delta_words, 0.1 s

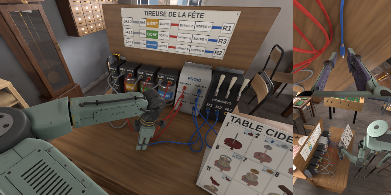R -26 524 321, -19 98 -4, 17 0 -99, 30. Base. Camera 563, 0 63 78, 100 0 0

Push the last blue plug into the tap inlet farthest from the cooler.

R down 13 tipaway 0 B500500500
